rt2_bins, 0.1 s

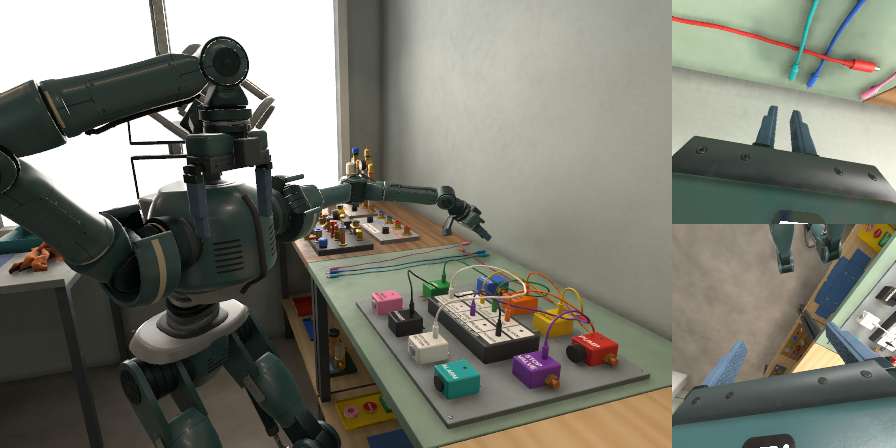R 300 -189 367, 0 0 -100, 0 100 0, 110. L 406 811 79, 49 53 -69, -72 69 1, 19. Base. Camera 750 -601 519, -54 80 -27, 83 55 -3

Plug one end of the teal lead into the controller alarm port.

0 128 128 128 128 128 128 0 128 128 126 128 126 128 211 128 128 128
